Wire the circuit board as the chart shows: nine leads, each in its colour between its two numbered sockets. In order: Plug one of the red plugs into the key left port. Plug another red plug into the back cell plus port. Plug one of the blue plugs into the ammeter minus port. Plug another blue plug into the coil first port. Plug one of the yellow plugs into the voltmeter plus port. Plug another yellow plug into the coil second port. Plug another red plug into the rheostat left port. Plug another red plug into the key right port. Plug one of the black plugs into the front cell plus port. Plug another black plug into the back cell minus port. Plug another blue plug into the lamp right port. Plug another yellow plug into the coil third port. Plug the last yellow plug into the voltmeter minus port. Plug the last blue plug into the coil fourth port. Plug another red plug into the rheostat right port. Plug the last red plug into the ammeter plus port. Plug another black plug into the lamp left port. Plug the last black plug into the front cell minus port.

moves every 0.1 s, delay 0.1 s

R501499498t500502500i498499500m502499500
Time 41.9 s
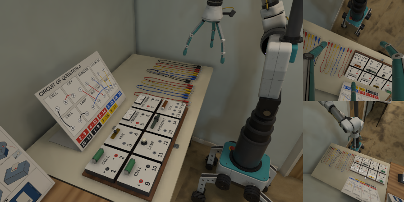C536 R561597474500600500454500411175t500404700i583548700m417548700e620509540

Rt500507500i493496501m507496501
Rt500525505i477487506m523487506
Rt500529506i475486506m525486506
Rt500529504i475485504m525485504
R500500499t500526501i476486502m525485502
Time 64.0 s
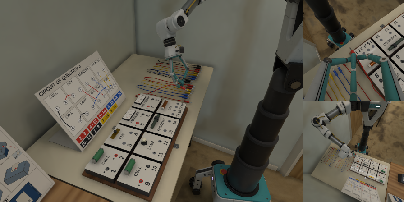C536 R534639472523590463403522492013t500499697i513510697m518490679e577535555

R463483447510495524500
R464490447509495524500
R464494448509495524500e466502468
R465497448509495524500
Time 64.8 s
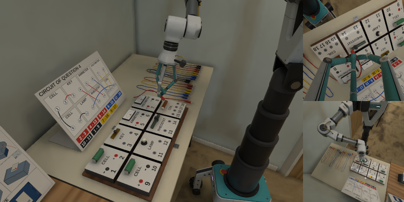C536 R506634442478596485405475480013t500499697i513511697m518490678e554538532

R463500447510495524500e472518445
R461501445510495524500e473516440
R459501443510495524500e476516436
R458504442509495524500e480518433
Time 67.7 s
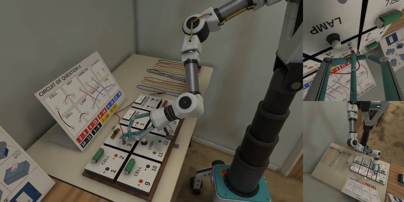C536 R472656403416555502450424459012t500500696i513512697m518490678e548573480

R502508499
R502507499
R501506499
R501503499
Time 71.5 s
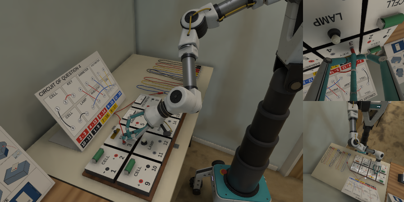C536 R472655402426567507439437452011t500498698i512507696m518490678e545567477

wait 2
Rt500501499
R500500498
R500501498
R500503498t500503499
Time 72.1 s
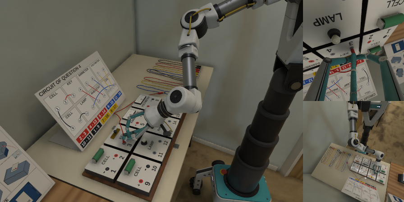C536 R471655402426567507439437452012t500497698i512506696m518490678e545567477

R501505498t500504500
R501506498t500504500
R501507498
R501508498
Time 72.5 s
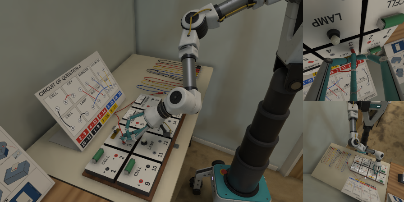C536 R471656402426567507439437452012t500501697i513509696m518490678e545568476

R501509498
R501510498t500494501
R501511498t500490502
R501512498t500486503
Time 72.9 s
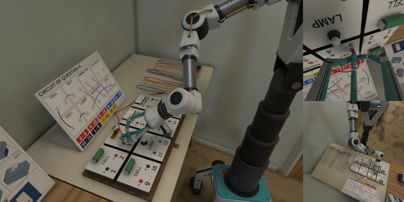C536 R471656402425566507440437452014t500502696i513510696m518490678e546568476

R502513498t500483506
R502514498t500480508
Rt500482507
R502511498t500499502
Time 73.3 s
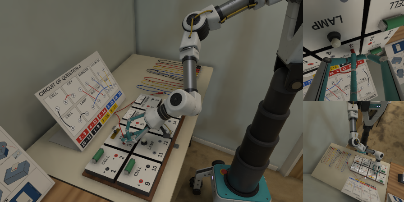C536 R471657402425566507440436452012t500499696i512508696m518490678e546569476

R502508498t500499503
R501504498t500498504
R500499497t500494506
R499497497t500490506
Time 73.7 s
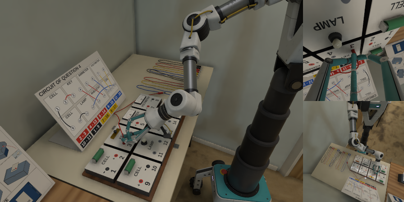C536 R472657402426566507439437452013t500502698i513510696m518490678e546569476

R499498498t500488504
hold
hold
hold
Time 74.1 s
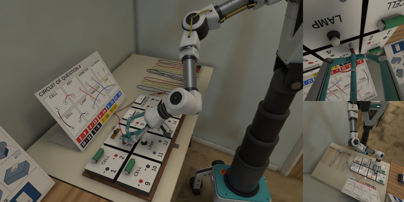C536 R471656402426567506439437451012t500496700i512504695m518490678e546568476

Rt500503497i511507500
Rt500504494i512507498
Ri510506497
Rt500503496i510505499
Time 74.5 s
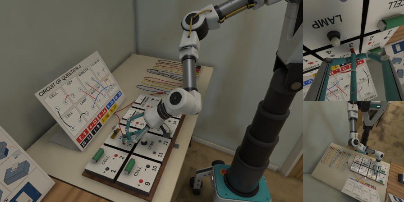C536 R471657402426567507439437452017t500499696i521510694m518490678e546569476

Rt500503499i504502501
Rt500502502i502501502
Rt500504504i498499502
Rt500505503
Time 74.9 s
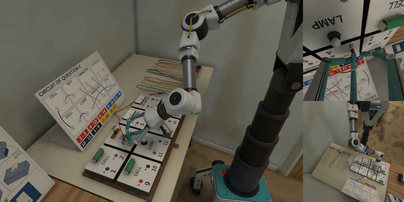C536 R471657402426567506439437452021t500500696i526513694m518490678e546569477

Rt500501503
Rt500498502
Rt500494500
Rt500492498
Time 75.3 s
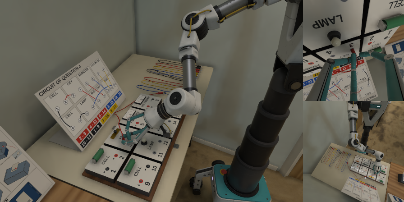C536 R471657402426567506439437452020t500501699i525512695m518490678e546568477

Rt500492497
Rt500492497
R502499499t500497498
R507493499t500503500e497494501
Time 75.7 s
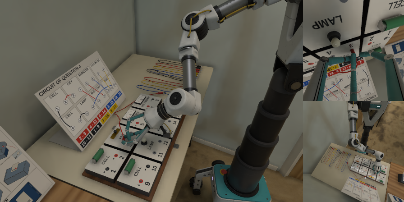C536 R471657402426567506439437452025t500492695i525512695m518490678e546569477

R513485499t500506502i499501502
R516470501500500498500t500505502i499501503
R516456506501500496500t500503501i498501503
R513448520501499491500e486463535
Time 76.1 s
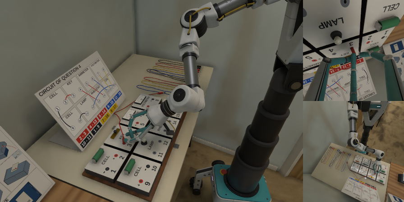C536 R476650402427568506438438452021t500498697i524513698m518490678e544564480

R510447534502497487500i499500501e487455548
R508456551502496482500e492452561
R509468562502496479500e499455566
R509479569502496477500e505458566
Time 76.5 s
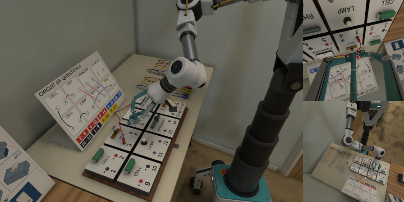C536 R479636416439579505431450448020t500498697i523513699m518490678e541550497

R509487570502495476500
R508491569502495475500
R508494567502495474500
R507495565502495474500
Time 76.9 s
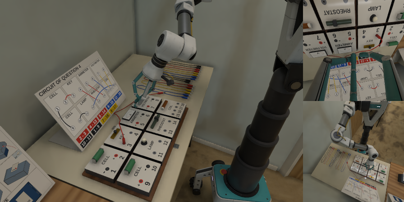C536 R483634439462592504423470443020t500498697i523513699m518490678e545539516

R507497564502495474500e512476531
R507497564502495474500e510478524
R507498564502495475500e507482517
R507498565502495475500
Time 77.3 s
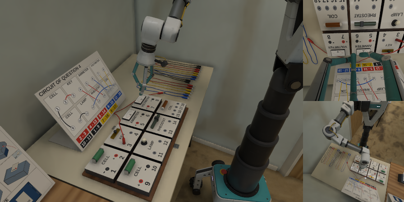C536 R487634460488599504421493439020t500498697i523513699m518490678e549532525

R508499566502495475500
R508499567502495475500
R508501569503495475500
R509505569503495476500
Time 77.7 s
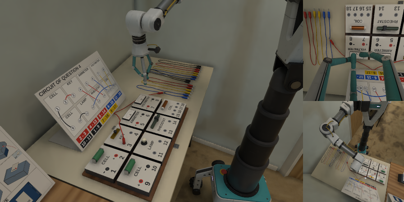C536 R491634482515599506426515435020t500498697i523513699m518490678e550531529

R509510567502495478500e494514490
R508518558502496481500e495516486
R507524548502497485500
R506527533502497490500
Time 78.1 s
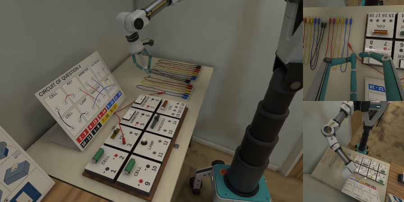C536 R495639502536593508434532432020t500498697i523513699m518490678e549535525

R504527520501498494500
R503519509
hold
R502503500501500500500
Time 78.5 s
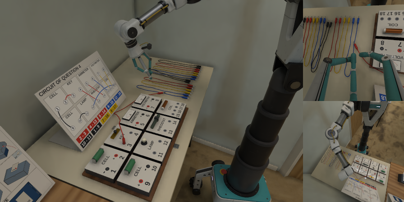C536 R496646507541591509437536431020t500498697i523513699m518490678e548541522

hold
hold
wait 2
R501498499
Re499503500
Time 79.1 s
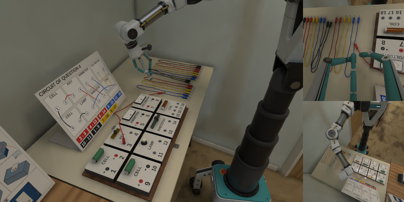C536 R496646507541590510437536431020t500498697i523513699m518490678e548541522

hold
R501498499e500506503
Re501507504
Re501510505
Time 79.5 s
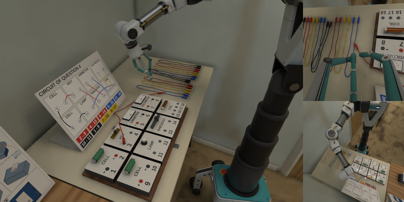C536 R496646507541591510437536431020t500498697i523513699m518490678e548542523

Re501510505
Re501512506
Re502512506
Re501513506
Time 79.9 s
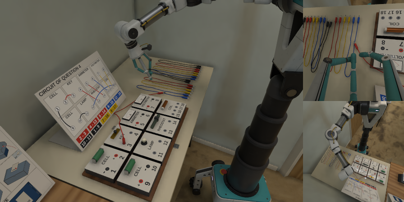C536 R496646507541591510437536431020t500498697i523513699m518490678e549545525

Re501514506
Re501515506
Re501516507
Re501516507
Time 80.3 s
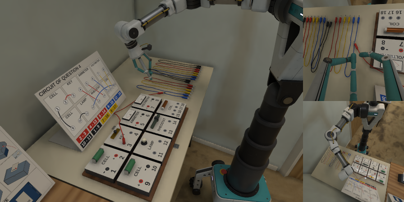C536 R496646507541591510437536431020t500498697i523513699m518490678e549549528

Re501516506
Re501516506
Re501516505
Re501515505
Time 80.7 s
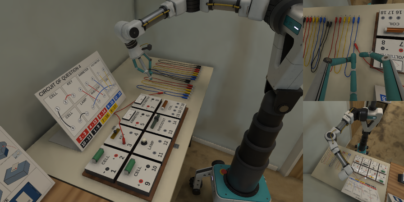C536 R496646507541591510437536431020t500498697i523513699m518490678e550554530

Re500514504
Re500513504
hold
Re499510502
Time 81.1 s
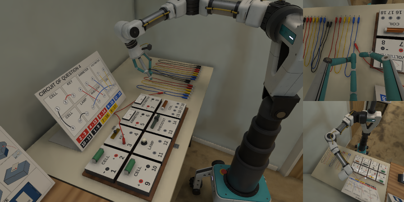C536 R496646507541591510437536431020t500498697i523513699m518490678e550557532

R501499499
Re499509501
R501500499
hold
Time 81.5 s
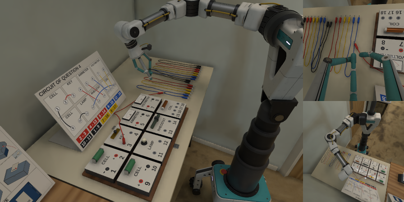C536 R496646507541591510437536431020t500498697i523513699m518490678e550559533

hold
hold
R504507499500499497500
R506516499499497494500
R509527498499495489500
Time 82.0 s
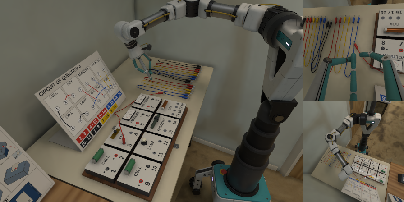C536 R497647507542590510438537431020t500498697i523513699m518490678e550561532

R510534498499493485500
R512538498499492481500
R514539498499492480500
R515540498499493482500
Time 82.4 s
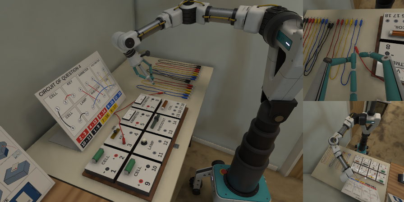C536 R501657507556582512450545426020t500498697i523513699m518490678e544571522

R517539499499494485500
R517535500499495490500e493531474
R517530501
R514522501
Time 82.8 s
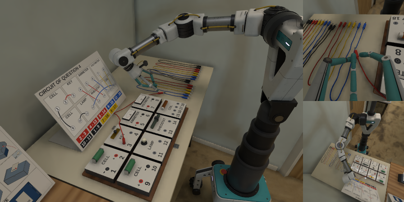C536 R506669507568572514463551422020t500498697i523513699m518490678e541581513

R512515501
R507508500
R504503500
hold
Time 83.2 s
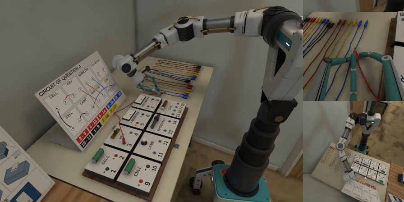C536 R509674508568571515464551422020t500498697i523513699m518490678e542583514

hold
R502501499
hold
hold
R502502499
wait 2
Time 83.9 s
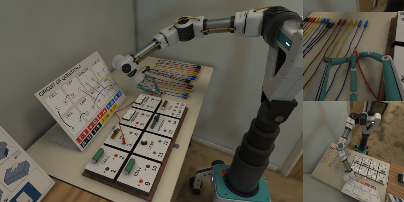C536 R509674508568571515464551422020t500498697i523513699m518490678e542583514

hold
R503503500
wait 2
Rt500502501i492496500
Ri485492495
Rt500503501i485492495
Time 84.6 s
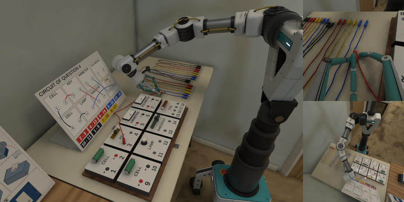C536 R509674508568571515464551422017t500498698i519511699m518490678e542583514

Rt500503501i485491495
Ri485491494
Rt500504499
Rt500505497
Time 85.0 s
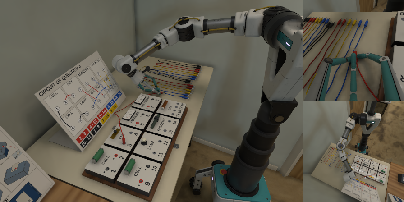C536 R509674508568572515464551422015t500497699i516509698m518490678e542583514

Rt500506496
R503503500t500507496
Rt500508496
hold
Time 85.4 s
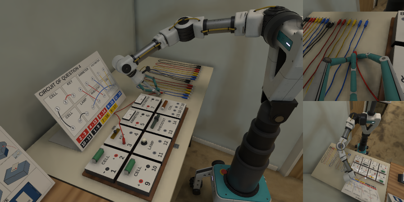C536 R509674508568571515464551422015t500497697i516509697m518490678e542583514

hold
hold
R502501499
R502496499e504507500
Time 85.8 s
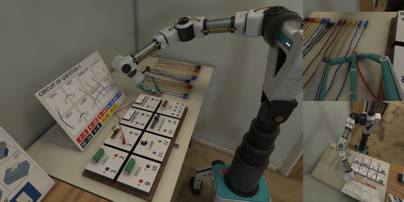C536 R509674508568571515464551422015t500498696i516509697m518490678e542583514

R502488499e507507500
R502479500e509503499
R502470500e508495497
R502464499e506485496
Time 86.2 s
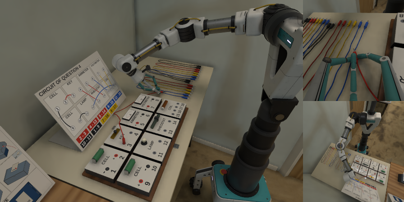C536 R509671508568572515464551422014t500499696i516510697m518490678e545584515

R502462499e504477495
R501464499e501473493
R501468499e500472492
R501470498e499473491
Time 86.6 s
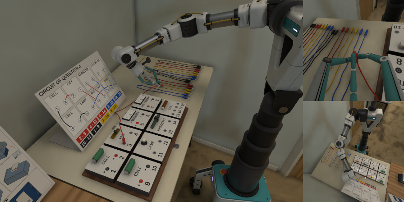C536 R509659508568572515464551422014t500499696i516510697m518490678e546576514

R502469498e499472493
R502468498e499471494
R502469499e499471494
R502469499e499471494
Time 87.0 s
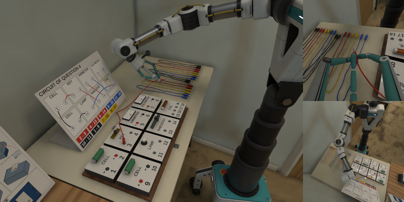C536 R509650508568572515464551422014t500499696i516510697m518490678e546566513

R502469499e499471494
R502468499e499471495
R502470499e499472494
R502475499e498475491
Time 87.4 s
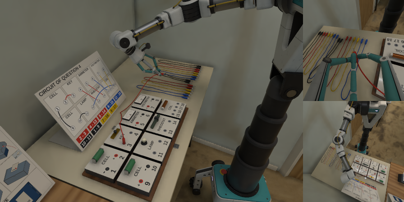C536 R509640508568571515464551422014t500499696i516510697m518490678e546556513

R501483499e498482492
hold
hold
hold
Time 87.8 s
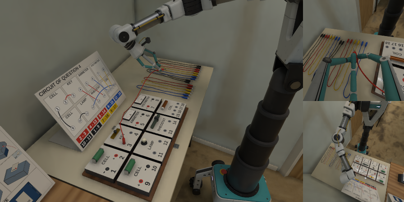C536 R509636508568571515464551422014t500499696i516510697m518490678e546552511

R500488495e496493498
R499481488e494485497
R493478472500500503500e490475491
R488482456499500506500e488470484
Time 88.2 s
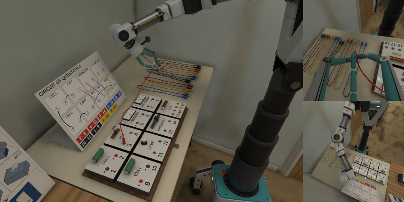C536 R509633506568572515464551422014t500499696i516510697m518490678e545548512

R483487442498500512500e488471486
R481492434497501516500e492477491
R481495430496501521500e496482500
R482497430495501523500e500485505
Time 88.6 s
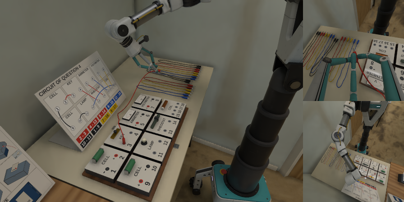C536 R502630489559580514458545421014t500499696i516510697m518490678e542539508

R482497432495500525500e501487507
R484498434494500526500e501494508
R484498436494500526500e502499507
R485498437494501526500
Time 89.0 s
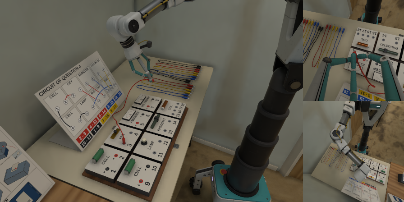C536 R494631467535593510448528419014t500499696i516510697m518490678e542536510

R486498439494501526500
R486499440494501526500
R486500441494500526500
R486500442495500526500e499505494
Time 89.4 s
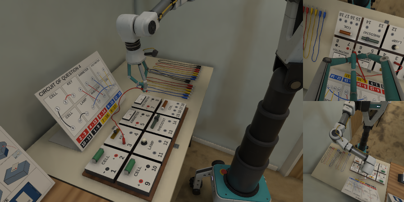C536 R487631448507600505442508419014t500499696i516510697m518490678e542537510

R487501442495500526500e496507487
R487501441495500526500
R486501440494500526500
R486502439494500526500
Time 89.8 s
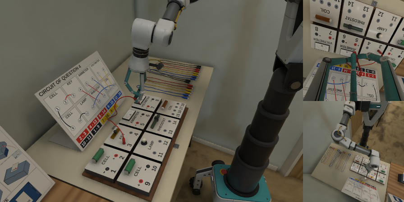C536 R480631430479598500443488419014t500499696i516510697m518490678e541540505

R485503437494500526500
R484505434495500526500e497525461
R482507432495500526500
R482512431495499525500
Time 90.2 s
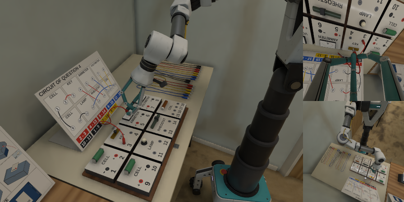C536 R473632410453588495448469420014t500499696i516510697m518490678e539547493

R484522437496499523500
R486532447496500521500
R491541463497500515500e514540461
R495543479498500510500e514534472
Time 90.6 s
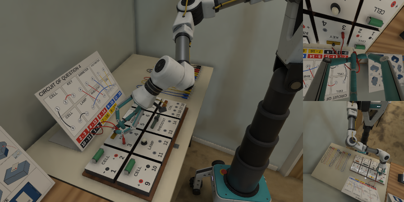C536 R466639390434574492458454422014t500499696i516510697m518490678e542560477

R498539491e512525484
R500531497e509519490
R500519499
hold
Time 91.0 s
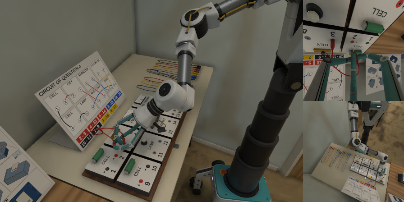C536 R464650386429570491461451422014t500499696i516510697m518490678e545567473

hold
hold
hold
R501503501496499500500
R501506502493499500500
